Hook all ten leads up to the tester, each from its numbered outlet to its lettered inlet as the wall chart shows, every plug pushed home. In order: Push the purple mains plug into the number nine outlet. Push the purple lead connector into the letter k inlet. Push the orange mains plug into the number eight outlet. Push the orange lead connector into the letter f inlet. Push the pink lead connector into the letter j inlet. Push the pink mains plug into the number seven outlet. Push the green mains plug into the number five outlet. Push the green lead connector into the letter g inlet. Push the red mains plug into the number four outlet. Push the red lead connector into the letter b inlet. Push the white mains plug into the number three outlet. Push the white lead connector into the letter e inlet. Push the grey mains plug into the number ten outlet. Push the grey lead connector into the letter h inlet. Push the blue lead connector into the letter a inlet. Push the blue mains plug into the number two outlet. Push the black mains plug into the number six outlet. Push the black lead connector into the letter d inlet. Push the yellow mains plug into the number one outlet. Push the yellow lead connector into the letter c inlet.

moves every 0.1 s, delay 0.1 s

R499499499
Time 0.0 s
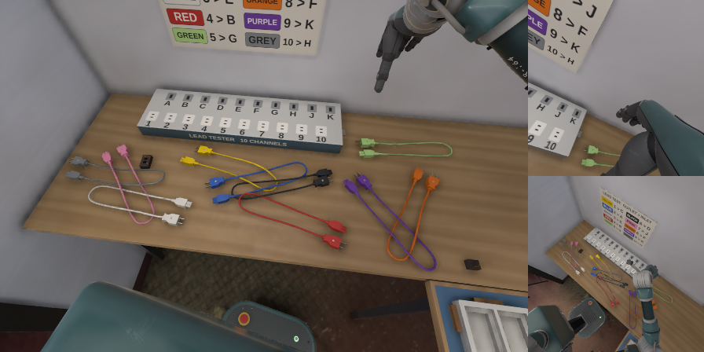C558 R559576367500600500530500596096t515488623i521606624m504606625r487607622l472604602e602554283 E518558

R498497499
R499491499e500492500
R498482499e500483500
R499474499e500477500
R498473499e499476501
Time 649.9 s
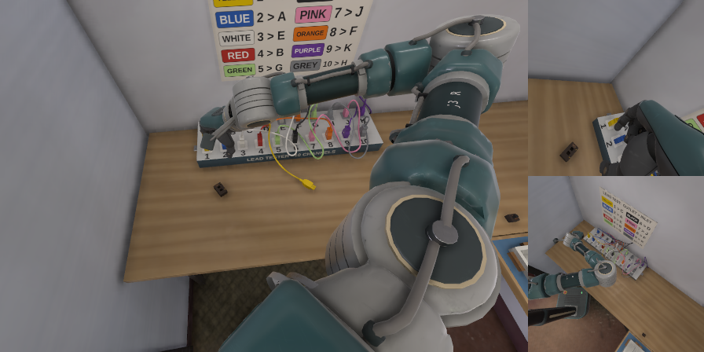C558 R472620351497600500419497558032t515515624i515580626m506544575r490540566l479539560e574551336 E455557

R526506497490478505500
R525507495491478503500
R525508493490477502500
R526509491489476502500
R527511491488475501500
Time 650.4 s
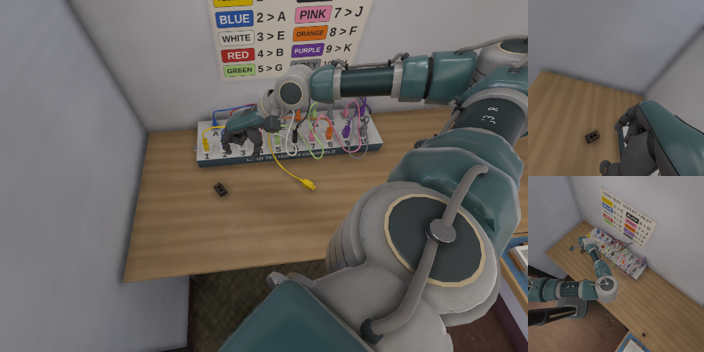C558 R486624348494598480402498522032t515515624i515580626m506544575r490540566l479539560e586552327 E455557

R527514493488474500500
R526518498488474499500
R525522504488474498500
R524527510489474497500e461504530
R523530515489474496500
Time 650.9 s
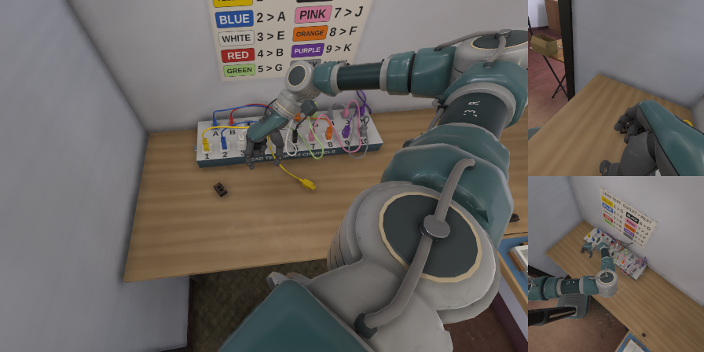C558 R501632347508591459402499478032t515515624i515580626m506544575r490540566l479539560e579553333 E455557

R522532519490474494500
R523535520490473493500
R523536519491473492500
R523536517492474492500
R524536515493475491500
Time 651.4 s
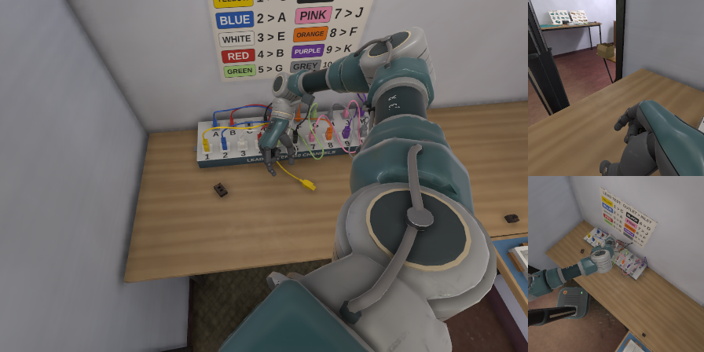C558 R514649356538580453423499436032t515515624i515580626m506544575r490540566l479539560e551562346 E455557

R521530511495478492500
R512517504497487495500
hold
hold
hold
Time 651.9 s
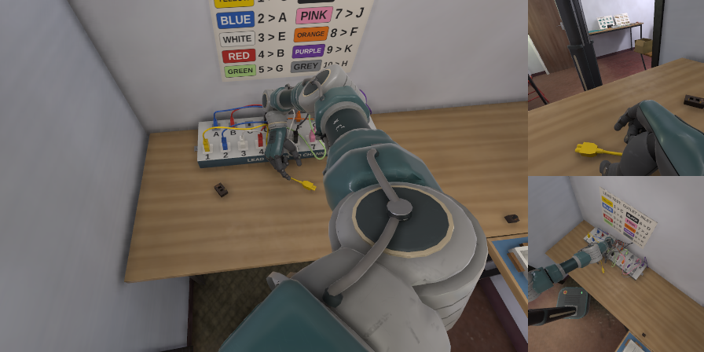C558 R522660362558571460444499417032t515515624i515580626m506544575r490540566l479539560e531577345 E455557

hold
R509506491501497501500t500505500i500495500
R518512484503493503500t500510500i500489500
R524516480503491504500t500505500i500495500m500500499
R522515482503493504500t502518497i502482496m500500497r500500498l500501498
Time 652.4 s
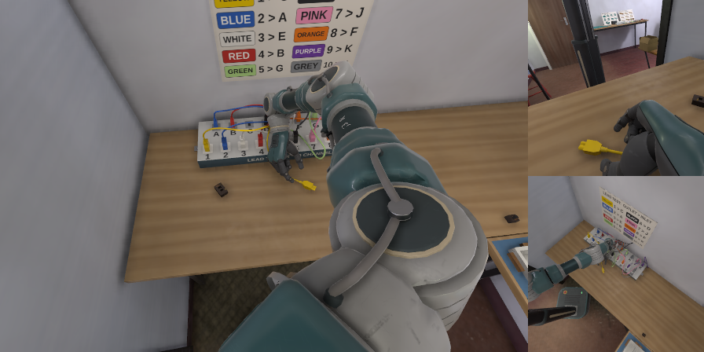C558 R526663359558574465448500415026t515518624i515575626m506544575r490540566l479539560e536575346 E455557

R517515486502495503500t500501500i500497500m499500500r500499500l500501500
R512513490501497502500t500501500m500500501r500500501l500500501
R507508494t500508498i500491498m500499500r500500499l500499500
Rt499499501i499502500m500500501r500501500l500499500
R502501498t499498501
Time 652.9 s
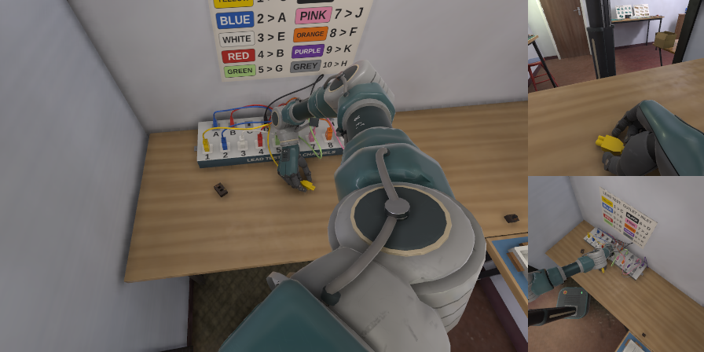C558 R534670355557577472455501410013t516527623i516566625m506544574r490540566l479539560e543575345 E455557

Rt498494502i499507502r500500501
Rt498494501i499506501
R500501499500501500500t498499501i499502501
R499502499500504500500t499504500i500497500
R498502500500507501500
